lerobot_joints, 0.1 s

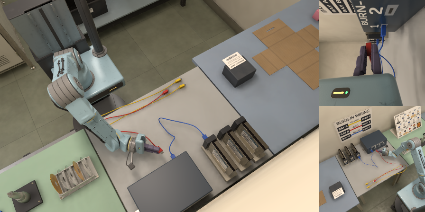R joints 11 50 15 115 -23 -83 -74, 661 129 949, 74 68 0, 14 -15 -98, 11. Torso joints 497. Base. Camera 944 3 1981, -40 22 -89, 54 84 -3
{"j1.pos": 11.3, "j2.pos": 49.6, "j3.pos": 14.8, "j4.pos": 114.7, "j5.pos": -22.7, "j6.pos": -83.3, "j7.pos": -73.9, "grip.pos": 15, "t1.pos": 497.3, "forward.pos": 0.0, "left.pos": 0.0, "turn_left.pos": 0.0}

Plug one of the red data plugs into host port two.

{"j1.pos": 12.3, "j2.pos": 51.1, "j3.pos": 16.4, "j4.pos": 114.7, "j5.pos": -17.5, "j6.pos": -81.4, "j7.pos": -71.5, "grip.pos": 0, "t1.pos": 497.2, "forward.pos": 0.0, "left.pos": 0.0, "turn_left.pos": 0.0}
